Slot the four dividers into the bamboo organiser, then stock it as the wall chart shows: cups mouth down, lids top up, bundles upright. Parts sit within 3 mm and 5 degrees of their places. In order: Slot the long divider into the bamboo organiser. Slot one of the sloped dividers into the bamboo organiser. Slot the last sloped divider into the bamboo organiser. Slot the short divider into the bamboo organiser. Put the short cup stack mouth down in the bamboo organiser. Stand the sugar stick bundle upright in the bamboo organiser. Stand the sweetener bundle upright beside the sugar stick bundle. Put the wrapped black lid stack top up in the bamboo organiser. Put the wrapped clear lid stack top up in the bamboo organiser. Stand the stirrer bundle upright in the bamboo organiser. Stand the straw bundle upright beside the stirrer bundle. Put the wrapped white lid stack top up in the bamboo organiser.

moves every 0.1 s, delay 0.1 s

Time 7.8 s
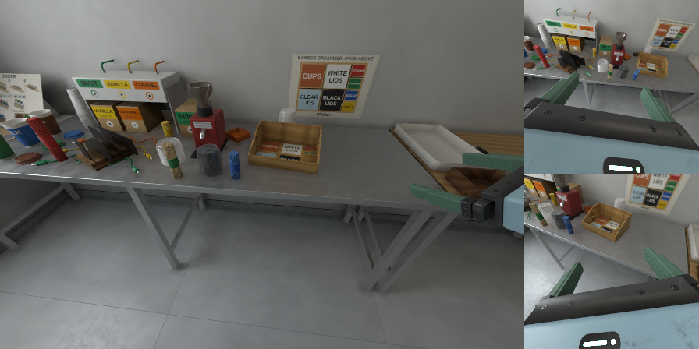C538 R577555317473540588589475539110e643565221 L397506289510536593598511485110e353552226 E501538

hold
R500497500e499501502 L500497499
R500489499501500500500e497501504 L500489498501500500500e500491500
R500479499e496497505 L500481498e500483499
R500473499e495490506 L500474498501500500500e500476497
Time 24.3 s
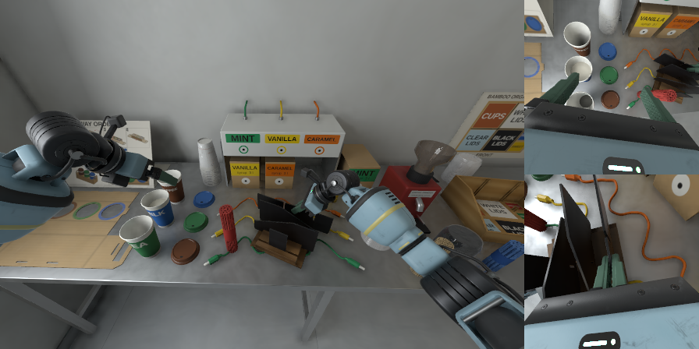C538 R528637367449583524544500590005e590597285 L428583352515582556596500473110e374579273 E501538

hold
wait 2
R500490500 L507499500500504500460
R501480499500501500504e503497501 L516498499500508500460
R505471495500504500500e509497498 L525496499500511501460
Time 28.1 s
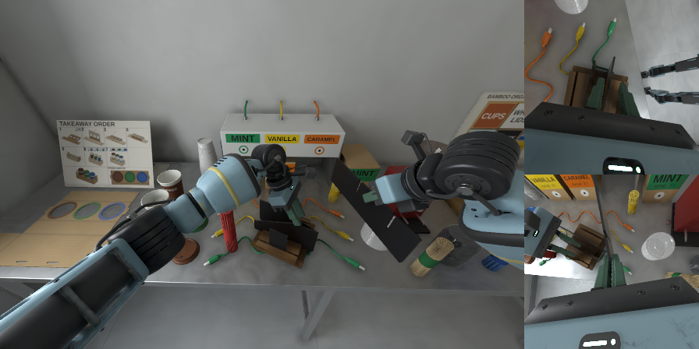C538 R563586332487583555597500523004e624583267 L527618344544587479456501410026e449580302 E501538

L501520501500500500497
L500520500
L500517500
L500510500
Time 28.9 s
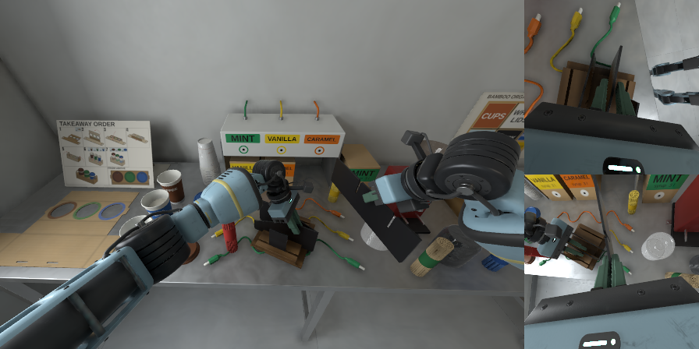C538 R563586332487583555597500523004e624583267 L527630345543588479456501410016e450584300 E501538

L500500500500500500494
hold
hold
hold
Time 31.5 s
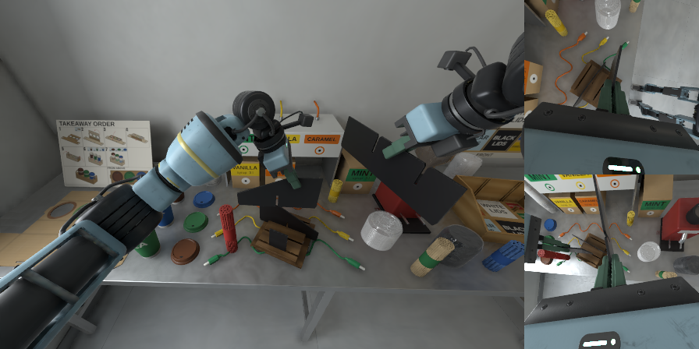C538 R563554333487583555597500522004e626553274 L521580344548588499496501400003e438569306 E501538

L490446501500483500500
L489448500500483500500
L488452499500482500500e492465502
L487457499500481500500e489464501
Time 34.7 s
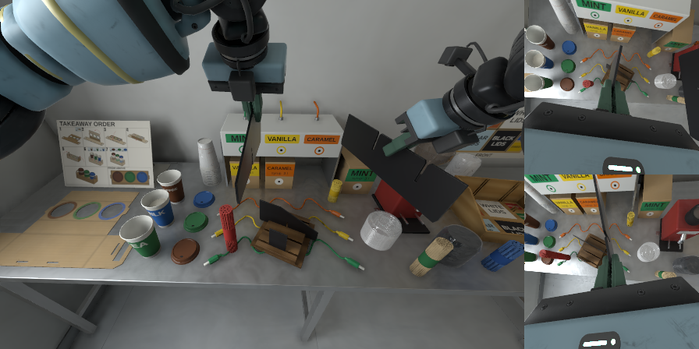C538 R563554333487583555597500523004e626553275 L495537343508587549599500485003e422518300 E501538

B501493500
B502492500
B503490500
L500500500 B503489500
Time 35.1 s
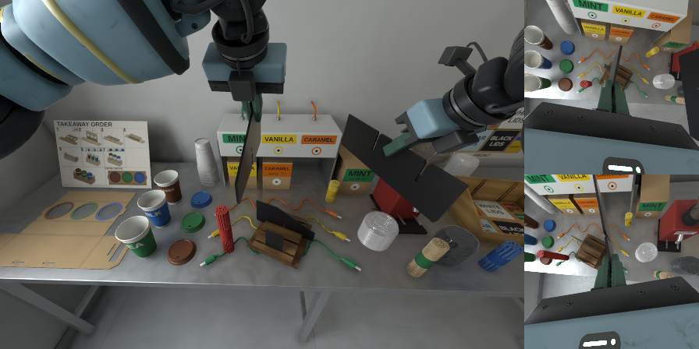C538 R563554333487583555597500523004e625553275 L495537343508587549599500485003e421518300 E501538

B503487500
B503485500
B503484500
B504483500
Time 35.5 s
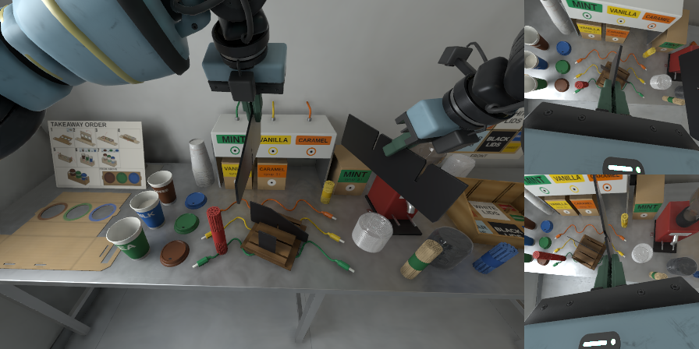C538 R563554333487583555597500523004e625553275 L495537343508587548599500485003e421518300 E501538

B505481500
B505479500
B505478499
B505477499
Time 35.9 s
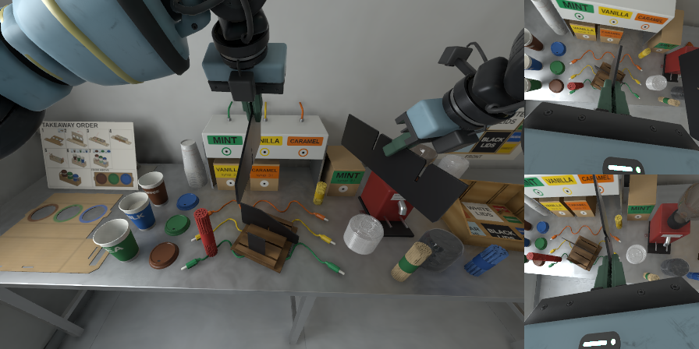C538 R563554333487583554597500523004e625553274 L495538343508587548599500485003e420518300 E501538

B505475500
B506474500
B506473500
B507471500
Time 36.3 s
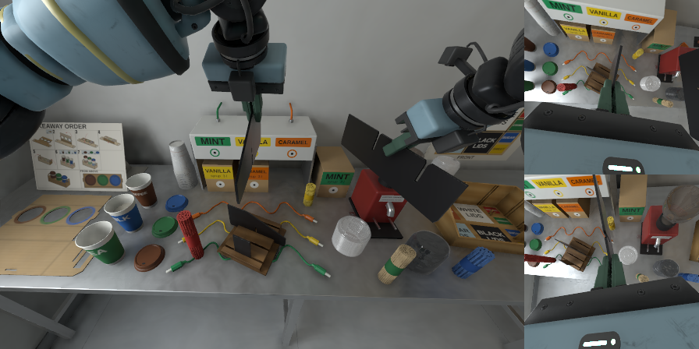C538 R563554333487583555597500523004e624553275 L495537343508587549599500485003e420518300 E501538

B507470500
B507469500
B507468500
B507467500
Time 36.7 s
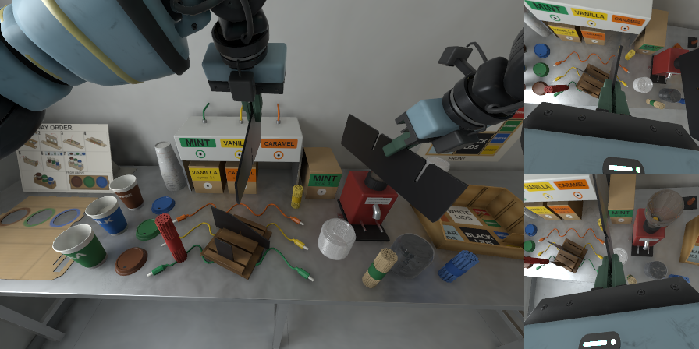C538 R563554333487583555597500523004e624553274 L495537343508587548599500485003e420518300 E501538

B508466499
B508465499
B508465500
B508464500
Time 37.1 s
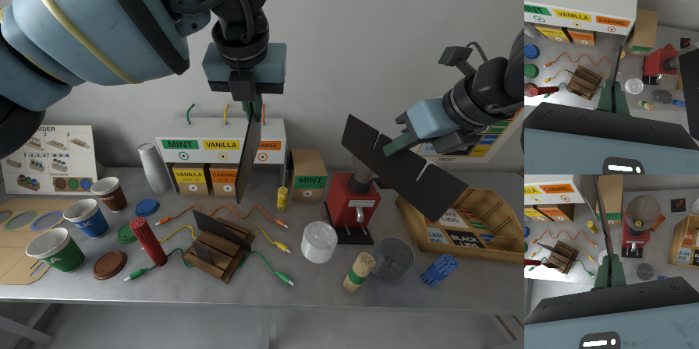C538 R563554333487583555597500523004e624553274 L495537343508587548599500485003e420518300 E501538

B509463500
B509462500
B509461500
B509461499
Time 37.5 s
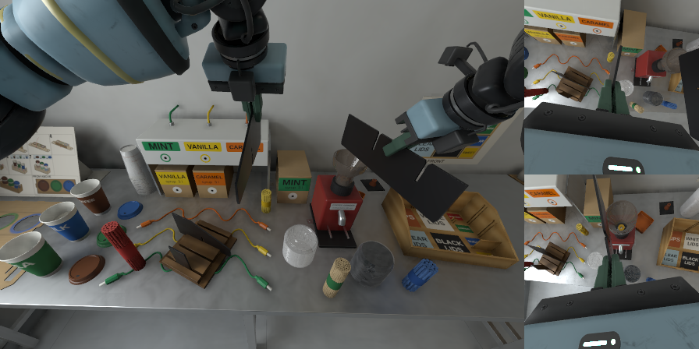C538 R563554333487583555597500523004e624553274 L495537343508587549599500485003e419518300 E501538

B509461499
B509460500
B509459500
B509459500
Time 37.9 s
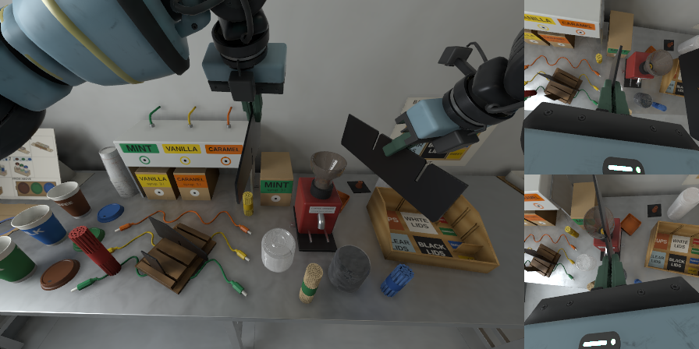C538 R563554333487583555597500523004e624553274 L495537343508587549599500485003e420518300 E501538

B509459500
B509459500
B509459499
B509459499
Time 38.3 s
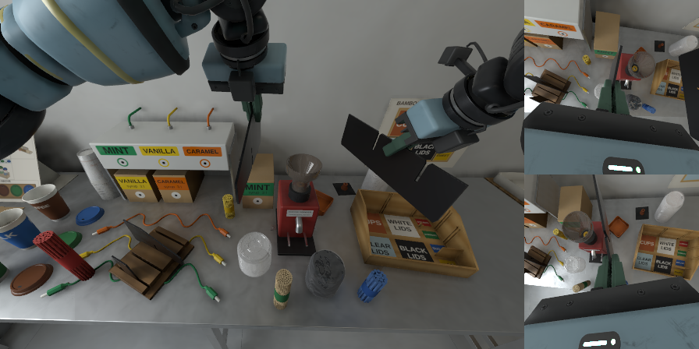C538 R563554333487583555597500523004e624553274 L495537343508587549599500485003e419518300 E501538

B510459500
B510459500
B509460500
B509460500
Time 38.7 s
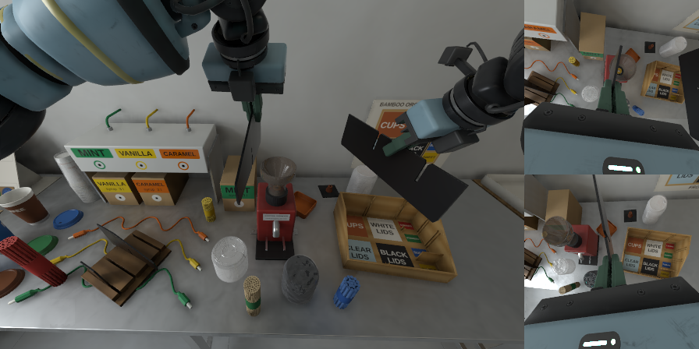C538 R563554333487583554597500523004e623553274 L495537343508587548599500485003e419518300 E501538

B509460500
B509460499
B509460499
B509461500
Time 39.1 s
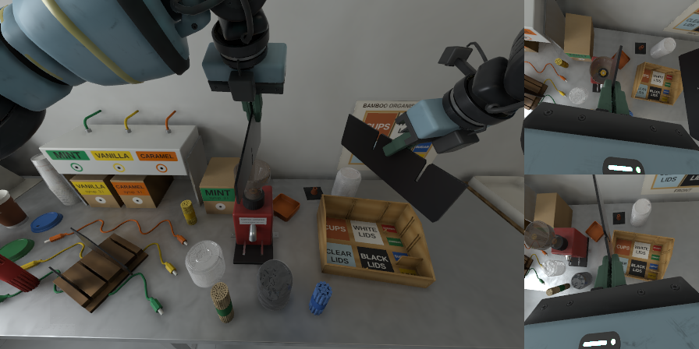C538 R563554333487583555597500523004e623553274 L495537343508587549599500485003e419518300 E501538

B509462500
B508463500
B508463500
B508464500
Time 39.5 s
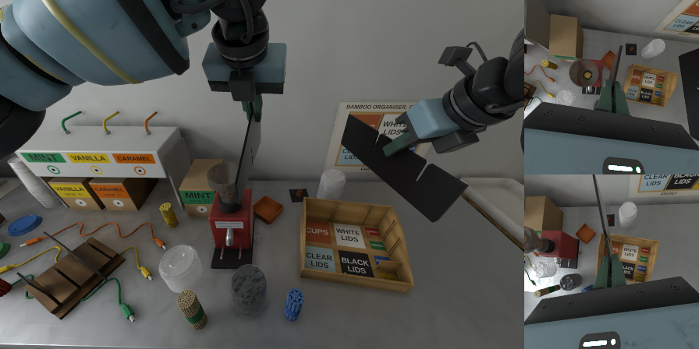C538 R563554333487583554597500523004e624553274 L495537343508587548599500485003e420518300 E501538

B508465499
B508465499
B508466500
B508467500
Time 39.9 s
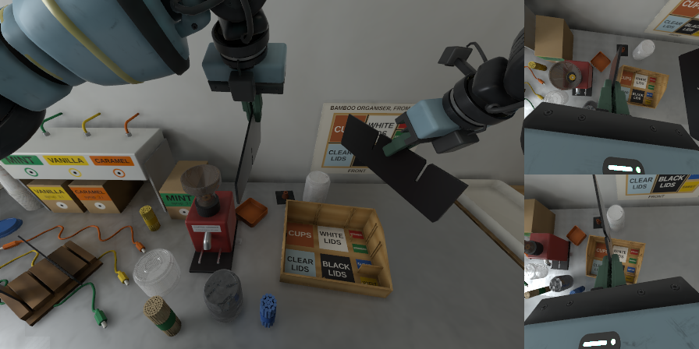C538 R563554333487583555597500523004e624553274 L495537343508587548599500485003e420518300 E501538

B507469500
B507470500
B506471500
B506472500
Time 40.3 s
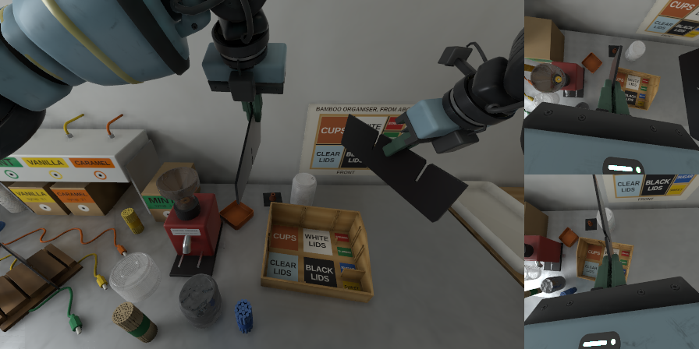C538 R563554333487583555597500523004e624553275 L495537343508587548599500485003e420518300 E501538

B506473500
B506474500
B506476499
B505477499
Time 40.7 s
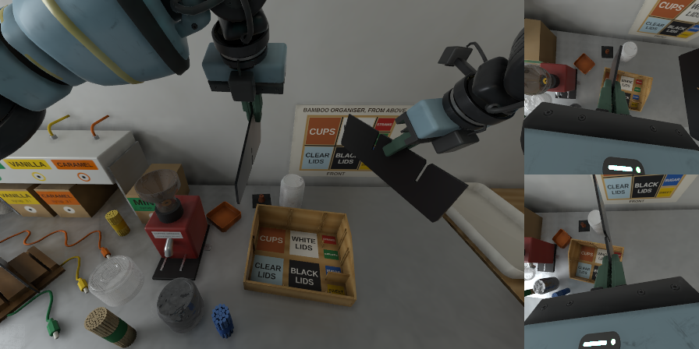C538 R563554333487583555597500523004e624553275 L495537343508587548599500485003e420518300 E501538

B505479500
B505480500
B504481500
B503483500
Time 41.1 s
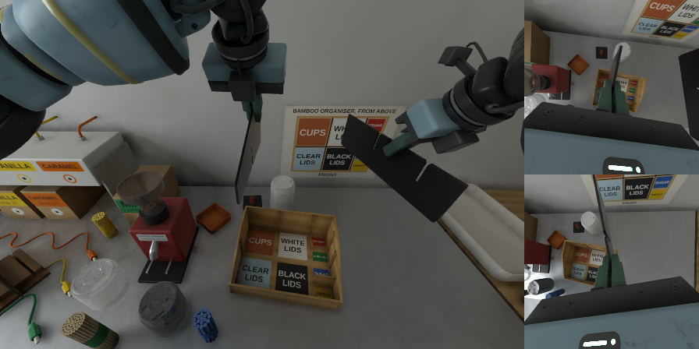C538 R563554333487583555597500523004e625553275 L495537343508587549599500485003e420518300 E501538

B503485500
B503486500
B503488500
B503489500
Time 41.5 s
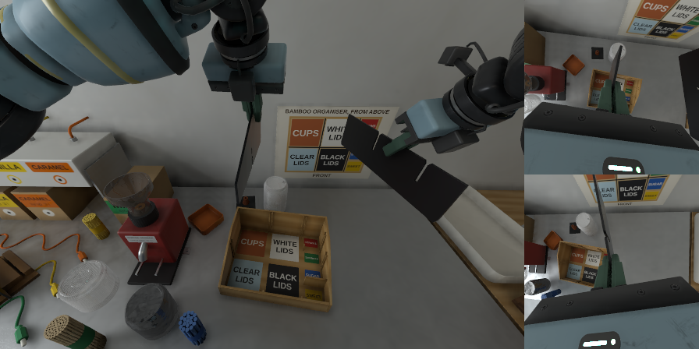C538 R563554333487583555597500523004e625553275 L495537343508587549599500485003e421518300 E501538

B502491500
B502493500
B502494500
B501496500
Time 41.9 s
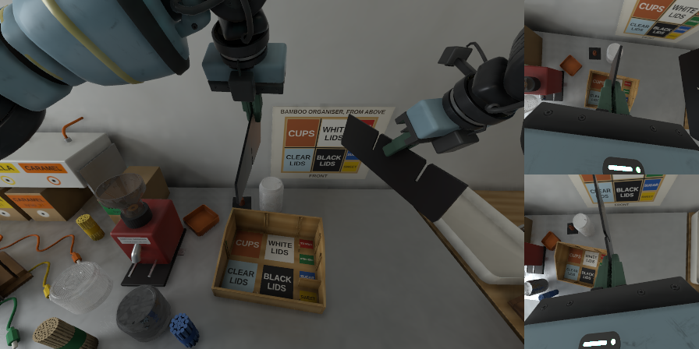C538 R563554333487583555597500523004e625553275 L495537343507587549599500485003e421518300 E501538

B500498500
hold
hold
hold
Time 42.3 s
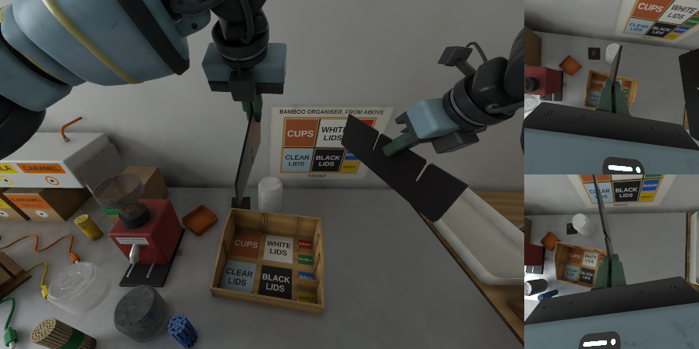C538 R563554333487583555597500523004e626553275 L495537343508587549599500485003e421518300 E501538

hold
R499501500 L499500500
R494505499500497500500 L489499499500501500500
R488511499500493500500 L477498497
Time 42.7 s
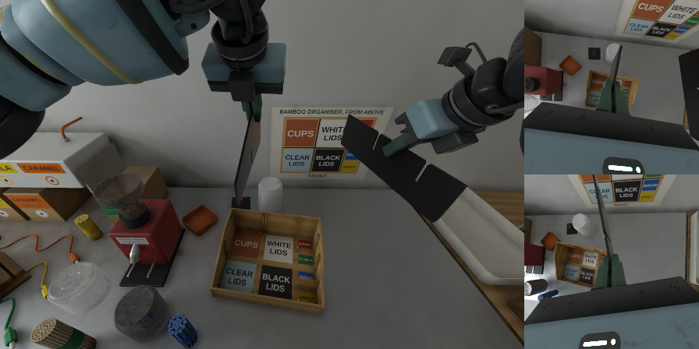C538 R562554333487583555597500523004e626553275 L495537343508587549599500485003e421518300 E501538

R481518498500488500500 L463497496500502500500
R475523498500485500500 L454497495500503500500
R472526498500484500500 L448497495500503500500
R471528498501483500500 L446497494499503500500
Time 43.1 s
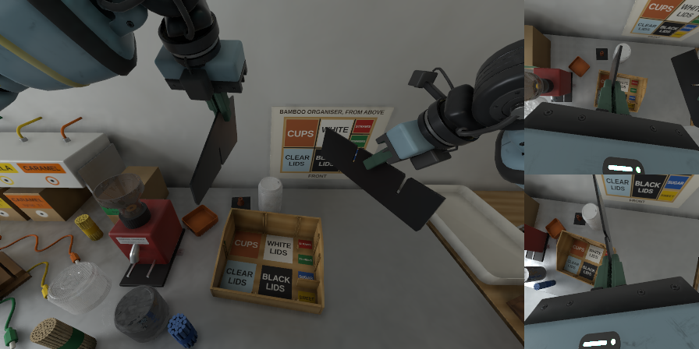C538 R554563332477583551591500541004e625558275 L478536341509587549598500481003e408521297 E501538

R470529497501482500500 L445496494499503500500
R470529497500482500500 L446496494500503500500
R471528497500482500500 L449496495500503500500
R471529497500482501500 L453497495500503501500
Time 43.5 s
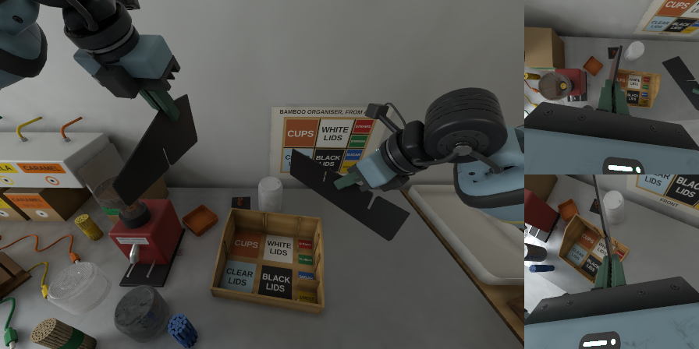C538 R541575331464583543577500564004e622565277 L454535338512587548597499477003e388526288 E501538

R471529497500483501500 L463498496500503501500
R471529496500483500500 L475498497
R472529496500482500500 L487499499e491501491
R472529497500482500500 L495500500e496498495
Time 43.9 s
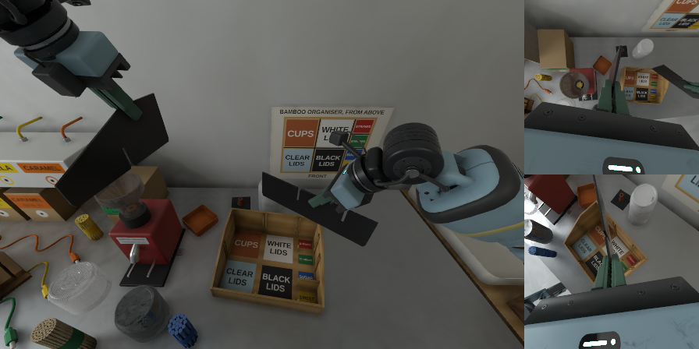C538 R528588330454583532557500582004e617573280 L440534337513587548596500473003e377530280 E501538

R472528496500482500500
R472528496500483500500
R473527497501484501500 L500499500
R475526496501484501500
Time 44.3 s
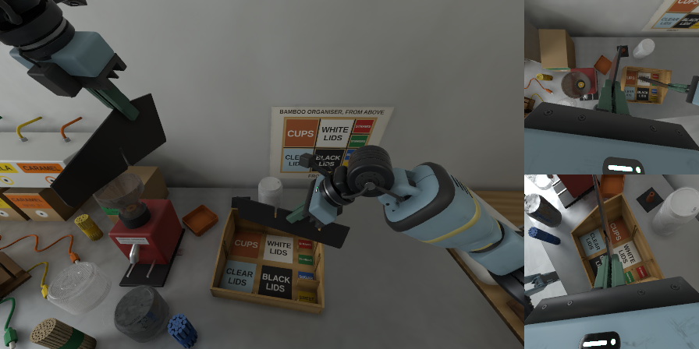C538 R515601328447583518533501594004e610580283 L439534337513587548596500473003e376529279 E501538

R480521497500487500500
R486515498500491500500
R492508498500495500500
R496503499500498500500
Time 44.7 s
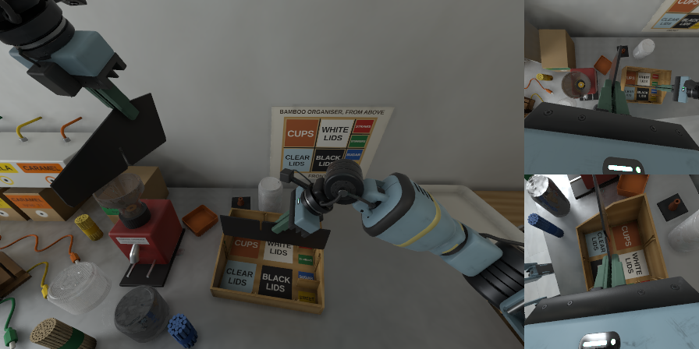C538 R507609327444582509516500599004e603585285 L439534337513587548596500474003e377529279 E501538

R498500500500499500500
R500500500
hold
hold
hold
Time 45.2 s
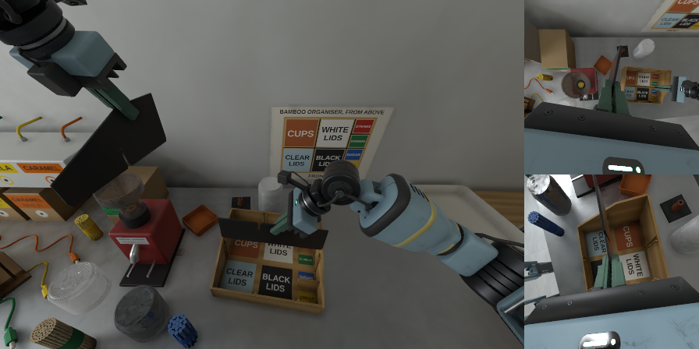C538 R507610327444582508515500599004e602585285 L439534337513587548596500473003e376529279 E501538

R500506500
R501512501
R501516500
R500518500
R500519500
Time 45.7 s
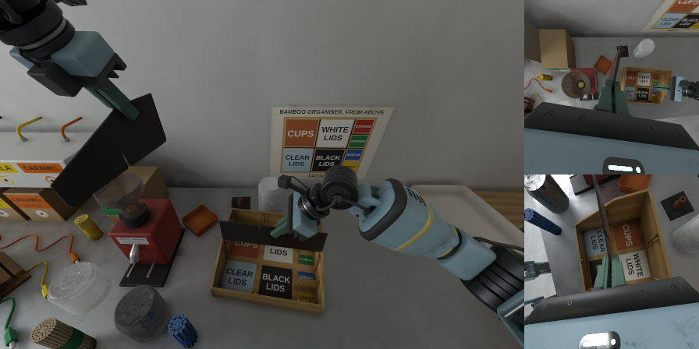C538 R507614327444582508515500599004e602587284 L439534337513587548596500473003e376529279 E501538

R500519500
R500519499
R500519500
R500519500
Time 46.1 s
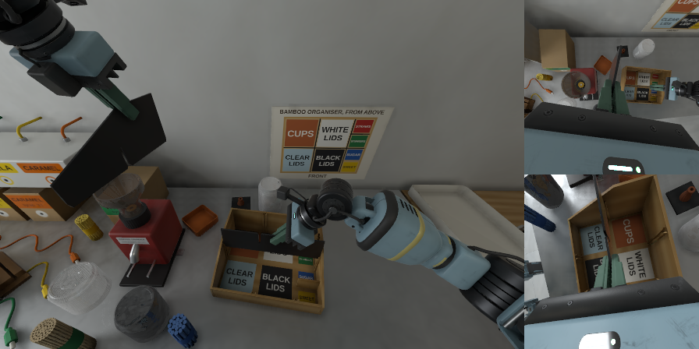C538 R507623326444582508515500599004e602591282 L439534337513587548596500474003e376529279 E501538

R500519500
R500519499
R500518499
R500515500
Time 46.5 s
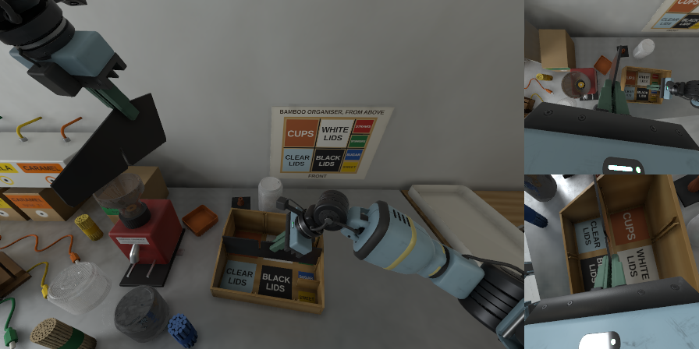C538 R507631326444582508515500599004e602594280 L439534337513587548596500474003e376529279 E501538

R501512500
R501510500
R500508500
R499505500
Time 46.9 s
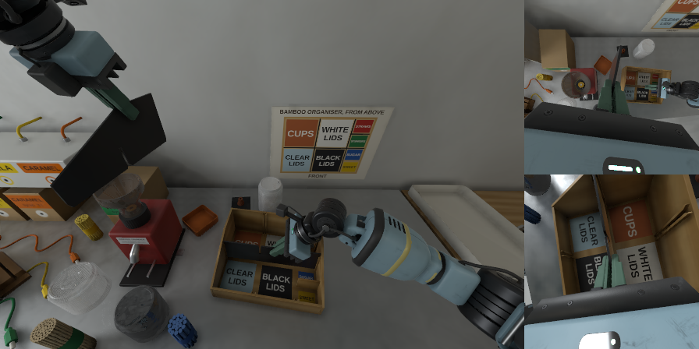C538 R507637326444582508515500599004e602596278 L439534337513587548596500474003e376529279 E501538

hold
hold
R501500499500500500513
hold
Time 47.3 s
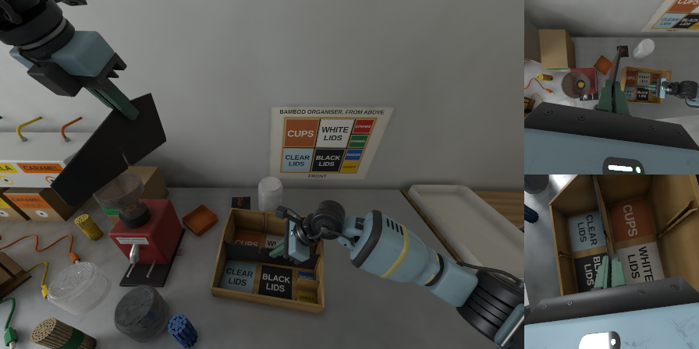C538 R507638326444582508515500599004e601597278 L439534337513587548596500474003e376529279 E501538

R500500500
hold
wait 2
R500489500 L507507500
R501478500 L515516501
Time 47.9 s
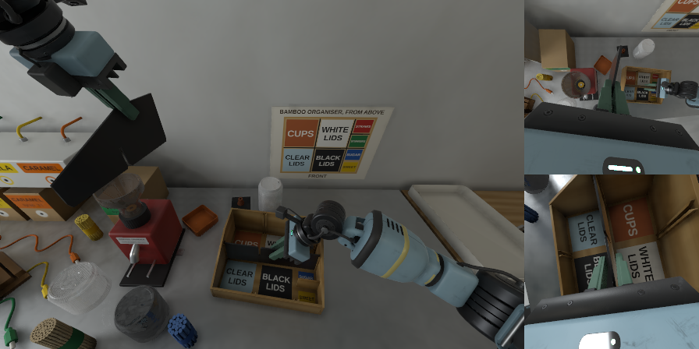C538 R507638326444582508515500599017e601597278 L439534337513587548596500474003e376529279 E501538

R505469501500502500500 L523525502500499500500
R511466502500506500500 L528531502500498500500
R518468503500511500500 L532535502500498500500
R524475504500516500500 L535537502500498500500
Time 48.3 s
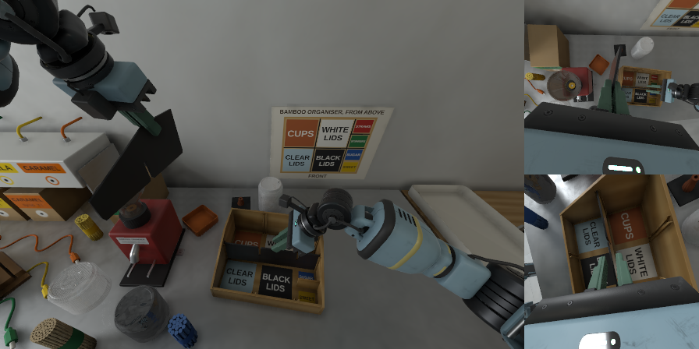C538 R509626327444582511519500598017e604592280 L448544338512587548597500475003e380532283 E501538

R527478504500518500500 L536538502500498500500
R529479504500518500500 L535538502500498500500
R529479504500518500500e520486490 L535538502500498500500
R529480504500518500500 L535538502499498500500
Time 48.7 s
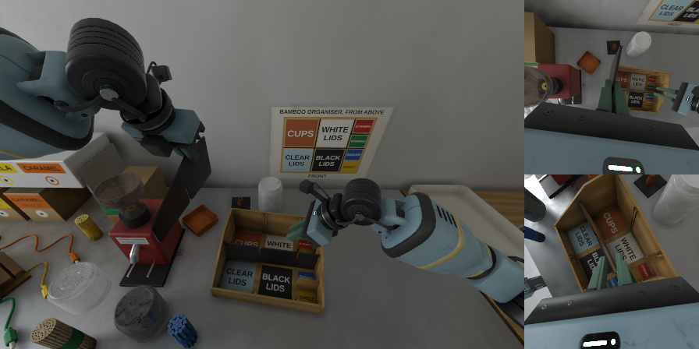C538 R520616328449582524543500590017e613588276 L463561339510587548598500478003e388537291 E501538

R529479504500518500500 L535537502500498500500
R530480504500519500500 L535538502500498500500e528513517
R529479504500519500500 L535538502500498500500e529514516
R529479504500518500500 L534538502e531516514
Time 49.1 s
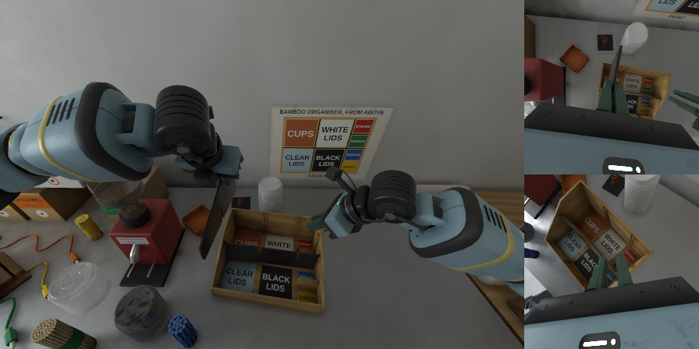C538 R533607330458582538567500575017e620582271 L479578340508587548598501481003e400543300 E501538

R530479504500518500500 L533536502500498500500
R530479504500518500500 L531533502500498499500
R530480503500518500500 L526528502
R530479503500518500500 L519520501500499500500
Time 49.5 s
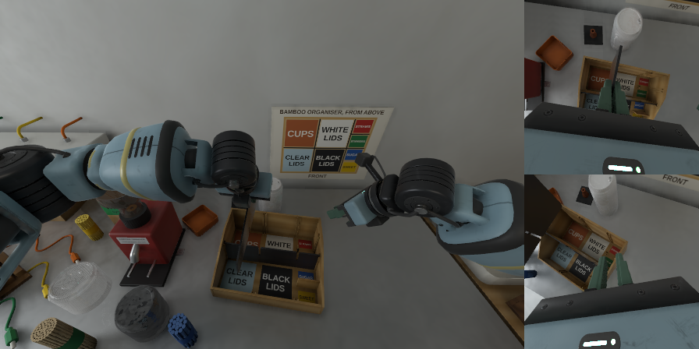C538 R546598332470582548584500553017e626577268 L493594342507587548599501484003e413551305 E501538

R528480502500517500500 L510511500
R525483502500515500500 L504505500
R519486502500512499500
R513491501499509499500 L501500500
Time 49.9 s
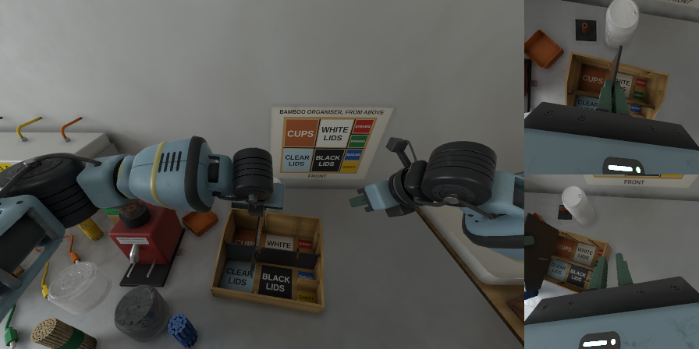C538 R559589333483582555595500530017e629572265 L499600342507587549599501485003e419554306 E501538

R508495501500505500500
hold
R501499500500500500500
hold
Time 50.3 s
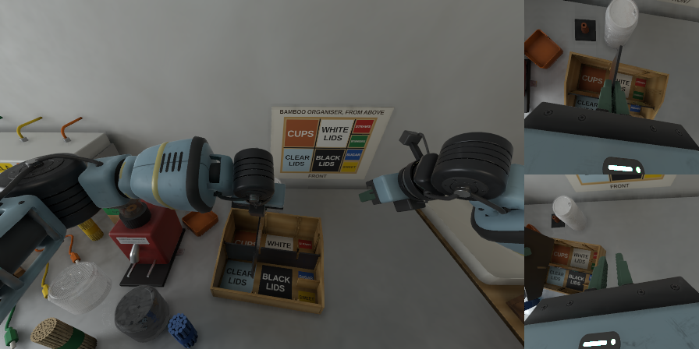C538 R563587334488582556598500522017e630571265 L499600342507587549599501485003e419554306 E501538

hold
hold
L499505500
L499511501500499500500
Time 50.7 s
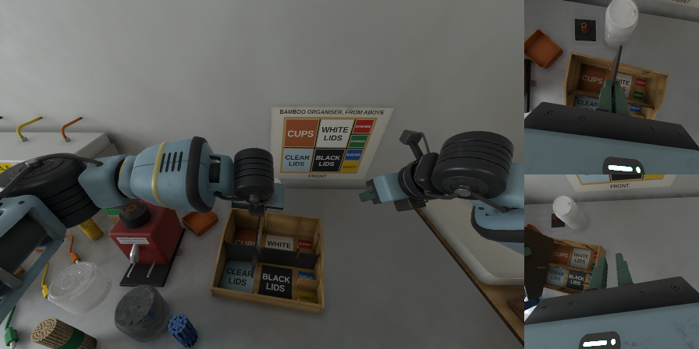C538 R563586334488582556598500522017e630571265 L499600342507587549599501485003e419554306 E501538

L499516501
L500517500
L500518500
L500518500
